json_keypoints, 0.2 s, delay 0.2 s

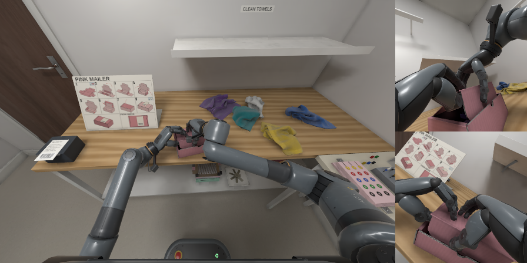R 553 29 98, 16 26 -95, 94 27 22, 61, tips 17 5 124, 27 81 125, 6 85 124, -16 84 121. L 540 61 109, 41 -80 -44, -52 19 -83, 4, tips 17 -32 123, 24 -51 123, 6 -52 124, -13 -52 119. Base. Head 0 46. Camera 130 0 563, 70 0 -72, 0 -100 0
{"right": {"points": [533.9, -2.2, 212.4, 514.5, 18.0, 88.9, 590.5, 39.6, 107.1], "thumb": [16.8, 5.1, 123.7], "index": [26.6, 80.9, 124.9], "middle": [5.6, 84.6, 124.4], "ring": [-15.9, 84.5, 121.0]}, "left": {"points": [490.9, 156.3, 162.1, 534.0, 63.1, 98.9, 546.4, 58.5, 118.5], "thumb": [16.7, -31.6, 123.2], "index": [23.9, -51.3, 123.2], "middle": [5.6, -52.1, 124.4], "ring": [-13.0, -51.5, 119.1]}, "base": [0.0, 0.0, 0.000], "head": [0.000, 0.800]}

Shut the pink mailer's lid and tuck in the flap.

{"right": {"points": [532.9, -2.4, 210.4, 521.6, 20.3, 88.8, 581.8, 37.3, 103.4], "thumb": [17.7, 14.4, 123.7], "index": [26.4, 82.0, 124.9], "middle": [5.6, 83.3, 124.2], "ring": [-16.0, 83.1, 121.0]}, "left": {"points": [492.9, 162.1, 166.3, 533.4, 69.4, 100.5, 547.3, 64.1, 121.5], "thumb": [16.7, -30.5, 123.2], "index": [23.9, -52.3, 123.2], "middle": [5.6, -53.1, 124.4], "ring": [-13.0, -53.5, 119.1]}, "base": [0.0, 0.0, -0.001], "head": [-0.002, 0.801]}
